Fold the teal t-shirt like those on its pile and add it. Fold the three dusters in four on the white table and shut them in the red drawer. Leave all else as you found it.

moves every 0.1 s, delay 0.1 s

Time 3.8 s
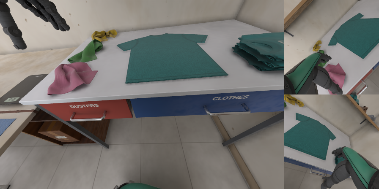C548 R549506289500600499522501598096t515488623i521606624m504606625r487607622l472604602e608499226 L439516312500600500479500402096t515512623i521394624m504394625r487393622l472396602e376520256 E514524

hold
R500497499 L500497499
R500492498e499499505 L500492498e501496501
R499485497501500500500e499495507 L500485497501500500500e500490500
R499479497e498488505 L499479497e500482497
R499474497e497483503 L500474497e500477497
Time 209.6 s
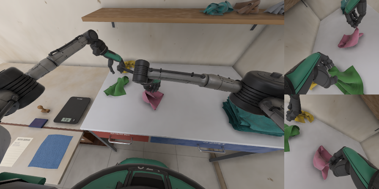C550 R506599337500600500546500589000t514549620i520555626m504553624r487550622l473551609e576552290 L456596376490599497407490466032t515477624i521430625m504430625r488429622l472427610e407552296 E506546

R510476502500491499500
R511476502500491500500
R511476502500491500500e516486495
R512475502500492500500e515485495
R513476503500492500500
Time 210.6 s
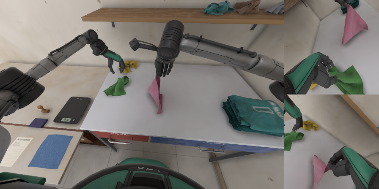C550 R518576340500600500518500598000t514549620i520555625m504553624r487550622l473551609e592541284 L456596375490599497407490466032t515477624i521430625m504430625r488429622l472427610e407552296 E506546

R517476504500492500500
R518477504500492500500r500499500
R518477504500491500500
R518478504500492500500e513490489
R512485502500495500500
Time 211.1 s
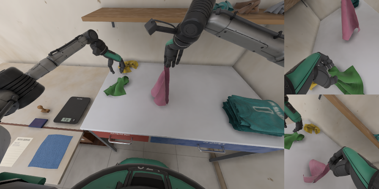C550 R527564342500600500503500600000t514549620i520555625m504553624r487550622l473551609e600537279 L456596375490599497407490466032t515477624i521430625m504430625r488429622l472427610e407552296 E506546

hold
hold
hold
hold
hold
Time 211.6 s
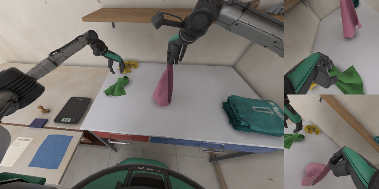C550 R529562342500600500501500600000t514549620i520555625m504553624r487549622l473551609e602536277 L456597376490599496407489466032t515477624i521430625m504430625r488429622l472427610e407552296 E506546

hold
hold
hold
hold
hold
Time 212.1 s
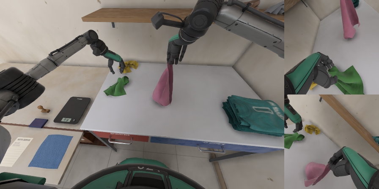C550 R529562342500600500501500600000t514549620i520555625m504553624r487549622l473551609e602536277 L456596376490599497407490466032t515477624i521430625m504430625r488429622l472427610e407552296 E506546

hold
hold
hold
hold
hold
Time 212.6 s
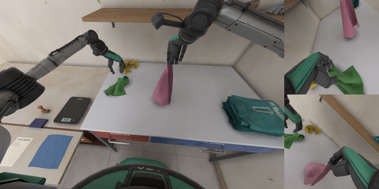C550 R529562342500600500501500600000t514549620i520555625m504553624r487549622l473551609e602536277 L456596376490599497407490466032t515477624i521430625m504430625r488429622l472427610e407552296 E506546

hold
hold
hold
hold
hold
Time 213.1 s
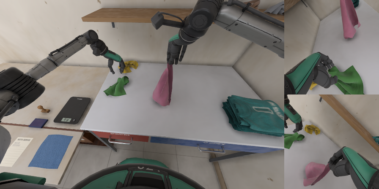C550 R529562342500600500501500600000t514549620i520555625m504553624r487549622l473551609e602536277 L456596376490599497407489466032t515477624i521430625m504430625r488429622l472427610e407552296 E506546

hold
L502500491498494497500
L505501482495489494500i500499500m500499500
L506502476494486492500
L506503476494486492500
L507503478494485493500
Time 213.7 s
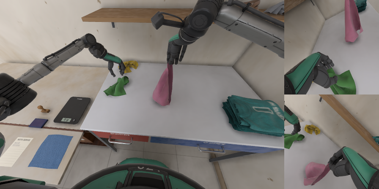C550 R529562342500600500501500600000t514549620i520555625m504553624r487549622l473551609e602536277 L458597368499599490412494453033t515477624i521429625m504429625r488429622l472427610e401554292 E506546

L508504479494485493500t500501500r500499500l500499500
L509504479494486492500
L509504479494486492500
L510504480494486492500
L510504482494485492500m500499500
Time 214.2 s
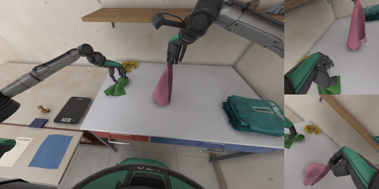C550 R529562342500600500501500600000t514549620i520555625m504553624r487549622l473551609e602536277 L463599358515597482426499433034t515477624i521429625m504429625r488428622l472426610e392557283 E506546

L511505483494485492500
L512505483494486492500
L512505484494486493500
L512505485494486493500
L513505486495487492500
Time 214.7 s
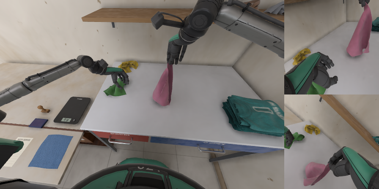C550 R529562342500600500501500600000t514549620i520555625m504553624r487549622l473551609e602536277 L470601349533592479445500416034t515477624i521429625m504428625r488428622l472426610e387558276 E506546

L514507486497489492500
L514507486498490492500e494499492
L516507486498490492500
L516506487497490491500
L517507487497490491500
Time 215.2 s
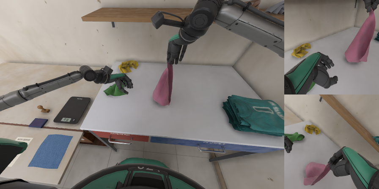C550 R529562342500600500501500600000t514549620i520555625m504553624r487549622l473551609e602536277 L478604342549585483462503407034t515477624i521429625m504428625r488428622l472426610e383557271 E506546

L518508487498489492500
L519508487498489492500
L520508488498490491500
L521508489498490491500
L521509489498490492500
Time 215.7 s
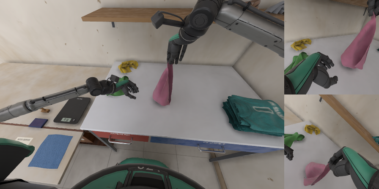C550 R529562342500600500501500600000t514549620i520555625m504553624r487549622l473551609e602536277 L488608337564576489479504402034t515477624i521429625m504428625r488428622l472426610e384562269 E506546

L522509489498490492500
L522510490498489491500
L523510491498489491500
L524510492498489492500
L523509493498490492500
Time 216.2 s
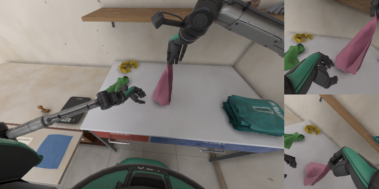C550 R529562342500600500501500600000t514549620i520555625m504553624r487549622l473551609e602536277 L499612332575566499497502400034t515477624i521429625m504428625r488428622l472426610e389576265 E506546

L515505496
L506502499499497498500
hold
L500501499500500500500
hold
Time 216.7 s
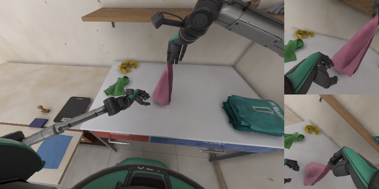C550 R529562342500600500501500600000t514549620i520555625m504553624r487549622l473551609e602536277 L505614331579561504505500400034t515477624i521429625m504428625r488428622l472426610e395585261 E506546

hold
L505501501500502500500t500502500i500498500m500499500r500499500l500498500e501497506
L510503501500504500500t500503500i500497500m500498500r500498500l500497500
L513504502500505500500
L513505501500505500500t500502500i500498500m500498500r500498500l500498500
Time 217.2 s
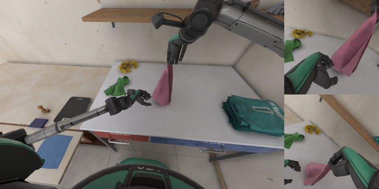C550 R529562342500600500501500600000t514549620i520555625m504553624r487549622l473551609e602536277 L507615331579561501501500400038t515479624i521427625m504427625r488427622l472424610e396584263 E506546

L513504502500505500500
L512503501500505500500t500502500i500498500m500498500r500498500l500498500
L512502500500505500500
L512502500500505500500
L512501499500505500500
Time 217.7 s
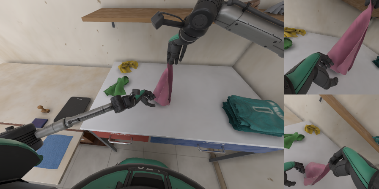C550 R529562342500600500501500600000t514549620i520555625m504553624r487549622l473551609e602536277 L514617331579561494493500400043t515482624i521424625m504424625r488424622l472422610e399585268 E506546

L511501500501504500500
L512501499500504500500
L512501499500504500500
L511500499500504500500
L511500499500504500500
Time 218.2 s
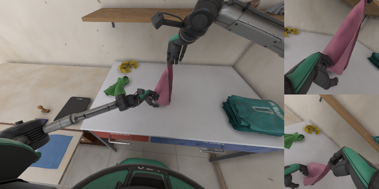C550 R529562342500600500501500600000t514549620i520555625m504553624r487549622l473551609e602536277 L519618331578561489486500401043t515482624i521424625m504424625r488424622l472422610e403585272 E506546

L511500499500504500500
L511500499500504500500
L511500498500504500500
L510499499500504500500
L506500499
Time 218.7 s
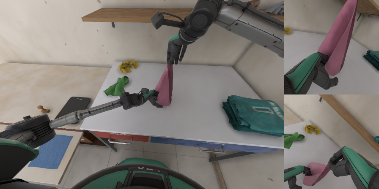C550 R529562342500600500501500600000t514549620i520555625m504553624r487549622l473551609e602536277 L525618330577561483479500402043t515482624i521424625m504424625r488424622l472422610e407584276 E506546

hold
hold
hold
hold
hold
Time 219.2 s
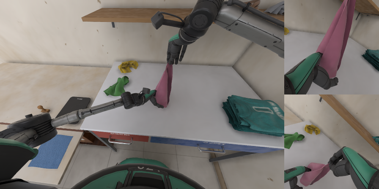C550 R529562342500600500501500600000t514549620i520555625m504553624r487549622l473551609e602536277 L526618330577561482477500403043t515482624i521424625m504424625r488424622l472422610e408584278 E506546

hold
hold
Lt500499500r500503500l500503500
Lt500494500i500503500m500501500r500505500l500506500
Lt500499500i499500500m500499500r500502500l500502500
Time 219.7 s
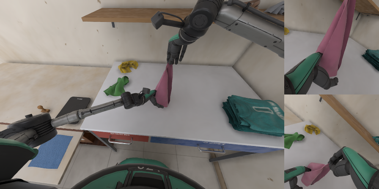C550 R529562342500600500501500600000t514549620i520555625m504553624r487549622l473551609e602536277 L526618330577561482477500403042t515481624i521424625m504424625r488425622l472423610e408584277 E506546

Lt500495500i500503500m500502500r500503500l500503500
Lt500501500i500501500m500501500r499500500l500500499
L500499499t500499500m500501500r500502500l500502500
Lt501493499i500504500m500502500r500503500l500502500
Lt500499500i500502500m500503500r500499500l500499500
Lt500496500i500503500m500502500r500502500l500502500
Lt499504501i500499500m500501500r500498500l500498500
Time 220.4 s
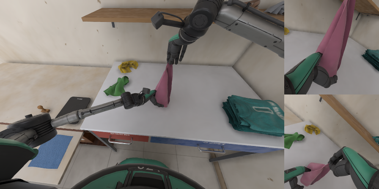C550 R529562342500600500501500600000t514549620i520555625m504553624r487549622l473551609e602536277 L526618330577561482477500403031t516474624i521429625m504427625r487430622l472428609e407584277 E506546

Lt500501500i500502500m500503500r500501500l500501500
L500500499t500497500i500502500m500501500r500504500l500504500
Lt500499500i500501500r500501500l500501500
Li500501500m499500500r500503500l501503500
Lt500493498i500505499m500503499r500504500l501504500
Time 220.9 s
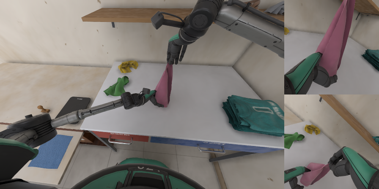C550 R529562342500600500501500600000t514549620i520555625m504553624r487549622l473551609e602536277 L526618329577561482477500403029t515474624i521431625m504429625r487432622l472430609e407584277 E506546

Lt500499500i500502500m500504500r500501500l500501500
Lt500495499i500502500m500501500r500502500l500502500
Lt500503501i500499501r500498500l500498500
Lm500499500r500502500l500502500
Lt500497500i500503500m500502500r500504500l500504500
Lt500499500i500502499m500503500r500501500l500501500
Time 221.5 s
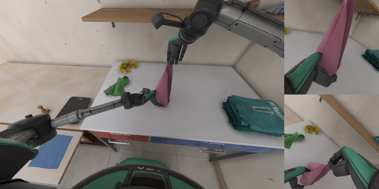C550 R529562342500600500501500600000t514549620i520555625m504553624r487549622l473551609e602536277 L526618329577561482477500403026t515472624i521433626m504431625r487434622l473432609e407584277 E506546

Lt500496499i500504499m500501500r500503500l500503500
Lt500501500i500501500r500500499l500500499
L500500499i500499500r500501500l500502500
Lt500493498i500502499m500502499r500502500l500502500
Lt501484496i500507498m500505499
Lt502479493i500510497m500506498l500501500
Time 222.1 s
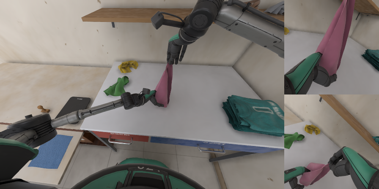C550 R529562342500600500501500600000t514549620i520555625m504553624r487549622l473551609e602536277 L526619329577561482477500403020t515470624i521436625m504433625r487437622l472436609e407584277 E506546

Lt502485495l500501500
Lt499513504i500495502m500500501r500497500l500497500
Lt499509504i500496502m500497502r500501500l500502500
Lt500503502i500500501m500499501r500502500
Lt501490497i500506498m500502499r500504500l500504500
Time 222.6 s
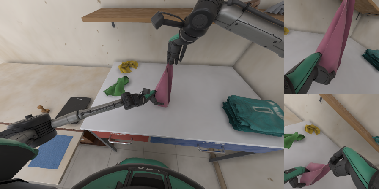C550 R529562342500600500501500600000t514549620i520555625m504553624r487549622l473551609e602536277 L526619329577561482477500403010t515463623i521439625m504437624r487438622l472436609e407584277 E506546

Lt500502501i500500501m500500501r500501500l500501500
Lt499505502i500500501m500503501
Lm500503501
Lt500499500i500502500m500501500r500503500l500503500
Lt501490497i500505498m500502499r500505500l500504500
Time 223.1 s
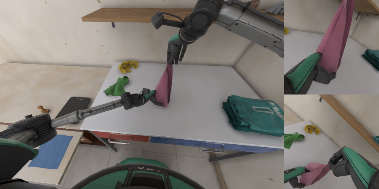C550 R529562342500600500501500600000t514549620i520555625m504553624r487549622l473551609e602536277 L526619329577561482477500403009t515464624i521441625m504439625r487440622l472439609e407584277 E506546

Lt500499500i500502500m500504500r500502500l500501500
Lt500498499i500502499m500502499r500503500l501503500
Lt500494498i500504499m500502499
Lt502483494i499509497m501504498r500503500
Lt503476489i499513495m501507498
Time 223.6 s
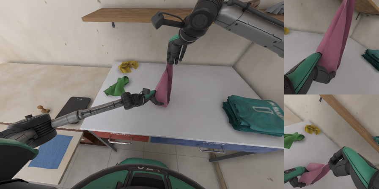C550 R529562342500600500501500600000t514549620i520555625m504553624r487549622l473551609e602536277 L526619329577561482477500403000t516459623i521445624m504443624r487445622l473444609e407584277 E506546

L500499499t503477489i499514494l500501500
Lt504478489i499515494m500505498r500501500l500502500
Lm500506497r500501500
Lt504479489i498516493
Lr500501500
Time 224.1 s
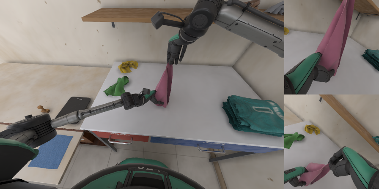C550 R529562342500600500501500600000t514549620i520555625m504553624r487549622l473551609e602536277 L526618329577561482477500403000t514454621i521444625m504445624r487447622l473446609e407584277 E506546

Lr500501500
hold
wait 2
R501500501500499500500 L494498502501500502500
R503500502 L488497504501501504500
R504500502500499501500 L483495505502501506500
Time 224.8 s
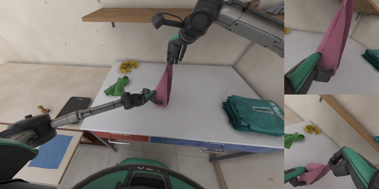C550 R529562342500600500500500600000t514549620i520555625m504553624r487549622l473551609e602536277 L525618329576562482477500403000t513453621i519444625m504445624r487449622l473446609e407584277 E506546

R504500502 L481494505501501507500e487483506
R504501502500499502500 L480491506502500508500e486481506
R505501503t505519490 L479489507502501508500e487480506
R505501503500498502500 L479487508502501508500
R505500503 L478486509502501509500
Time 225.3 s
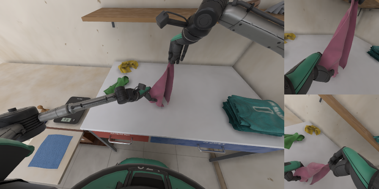C550 R531562344498600500499500600000t514549620i520555625m504553624r487549622l473551609e603536276 L516615332568571484476500403000t513453621i519444625m504445624r487449622l473446609e401575279 E506546

R505500503500498501500 L478483510502501510500
R506500503500499502500 L479481510502501510500
R506501504500499502500 L480479511503501510500
R507501504500499502500 L481477511503501511500
R506501504500498502500 L482476511503501511500
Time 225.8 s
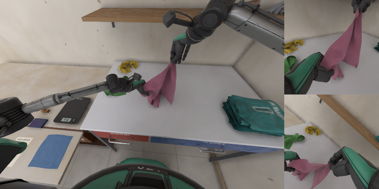C550 R534563345495600500497500600000t514549620i520555625m504553624r487549622l473551609e605537274 L504607337556582486475500403000t514453621i519444625m504445624r487449622l473446609e396566281 E506546

R506501503500498502500 L481476511503501511500
R506501503500498501500 L482476512503501511500
R506500504500498501500 L484474512503502511500
R506500504500498502500 L487473512503502511500
R506501504 L489472512503501511500
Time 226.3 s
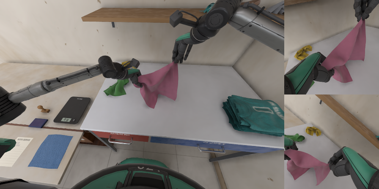C550 R537563347492600500493500600000t514549620i520555625m504553624r487549622l473551609e607539272 L495595343539591490473500404000t514453621i519444625m504445624r487449622l473446609e394558284 E506546

R506501503500499502500 L492471512503501510500e506482512
R506501503500499502500 L493471511503501510500
R506501503500498502500 L495472510503501510500
R505500503 L497472510503501510500
R505500503500499501500 L499473510502501509500
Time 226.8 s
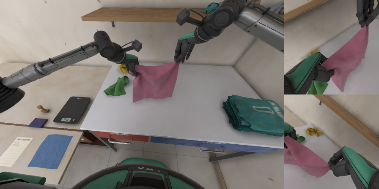C550 R539563349489599499491500600000t514549620i520555625m504553624r487549622l473551609e609539270 L490581349522597494472500404000t514453621i519444625m504445624r487449622l473446609e397550290 E506546

R505500503500499502500 L500474510502501508500
R505501503 L501476509502500508500
R504500503500499501500 L503478507503500507500
R504500502500499501500i499483493 L504480506502501506500
R503500501 L503483505502501505500
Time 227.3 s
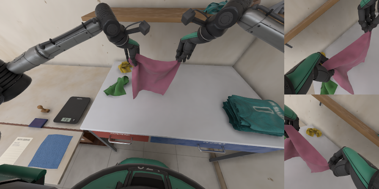C550 R542564351487599499489500599000t514549620i520555625m504553624r487549622l473551609e609540269 L489568354508600497471500404000t514453621i519444625m504445624r487449622l473446609e404543296 E506546

L501489503501500504500
R500500500t505521490 L501496501
Ri502481492
hold
Rm501492496l500499500
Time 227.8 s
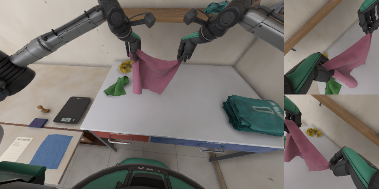C550 R543564351486599499489500599000t513549621i518556626m504554625r487549622l473551609e610540269 L490564356503600499471500404000t514453621i519444625m504445624r487449622l473446609e408540298 E506546

Rt505521489r500499500
hold
hold
hold
hold
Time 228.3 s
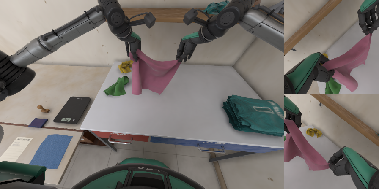C550 R543564351486599499489500599000t514549621i521556626m504554625r487549622l473551609e610540269 L490564356503600499471500404000t514453621i519444625m504445624r487449622l473446609e408540298 E506546

hold
hold
hold
hold
hold
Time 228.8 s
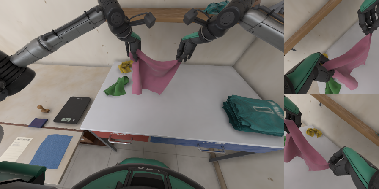C550 R543564351486599499489500599000t514549621i521556626m504554625r487548622l473551609e610540269 L490564356503600499471500404000t514453621i519444625m504445624r487449622l473446609e408541298 E506546

hold
hold
R509500504 L507505504501500501500
R517500508 L513510508501499502500
R523501511 L518513511501499503500
R523501511499501500500 L518513511501499503500
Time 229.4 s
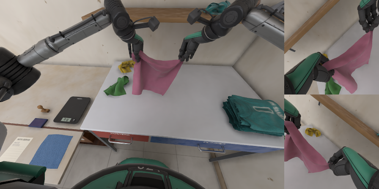C550 R547564353486599499489500599000t514549621i521556626m504554625r487548622l473551609e611541268 L493566358502600500471500404000t514453621i519444625m504445624r487449622l473446609e410541299 E506546

R523501510 L518513511501499503500
R522500510500501500500e503497496 L517513510501499502500e519499507
R521500510501501500500 L517513510501499502500
R521500510501501500500 L517512510501499503500
R522502510500501500500 L518513510501499503500
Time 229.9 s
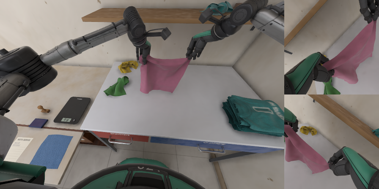C550 R558565359486599499490500600000t514549621i521556626m504554625r487548622l473551609e612541266 L502574364497600501473500404000t514453621i519444625m504445624r487449622l473446609e420542303 E506546

R523501511 L518512511501499503500
R522500511500501500500 L517513511501500503500
R520500509 L516512510501500502500
R513500506 L510508506501500501500
hold
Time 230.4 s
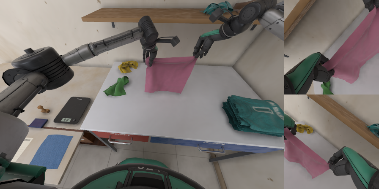C550 R568566364486599498491500600000t514549621i521556626m504554625r487548622l473551609e612541266 L510580369492600501473499404000t514453621i519444625m504445624r487449622l473446609e431543306 E506546

hold
L499499499501500500500
hold
hold
hold
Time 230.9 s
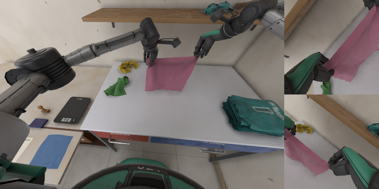C550 R569566364486599499491500600000t514549621i521556626m504554625r487548622l473551609e612541266 L510580369492600503473500404000t514453621i519444625m504445624r487449622l473446609e432543306 E506546

hold
hold
hold
hold
hold
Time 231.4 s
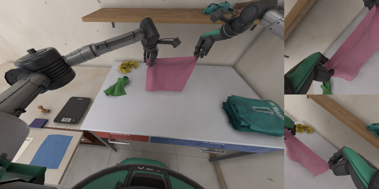C550 R569566364486599499491500600000t514549621i521556626m504554625r487548622l473551609e612541266 L510580369492600503473500404000t514453621i519444625m504445624r487449622l473446609e432543306 E506546

hold
hold
hold
hold
hold
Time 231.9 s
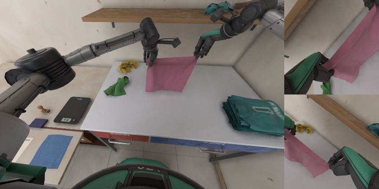C550 R569566364486599499491500600000t514549621i521556626m504554625r487548622l473551609e612541266 L510580369492600503473500404000t514453621i519444625m504445624r487449622l473446609e432543306 E506546

hold
hold
hold
hold
hold
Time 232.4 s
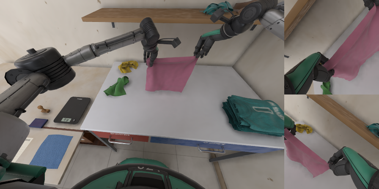C550 R569566364486599499491500600000t514549621i521556626m504554625r487548622l473551609e612541266 L510580369492600503473500404000t514453621i519444625m504445624r487449622l473446609e432543306 E506546

hold
hold
hold
hold
hold
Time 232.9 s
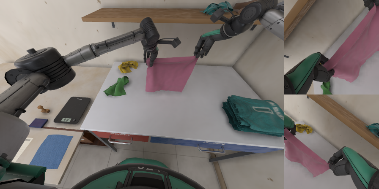C550 R569566364486599499491500600000t514549621i521556626m504554625r487548622l473551609e612541266 L510580369492600503473500404000t514453621i519444625m504445624r487449622l473446609e432543306 E506546

hold
hold
hold
hold
hold
hold
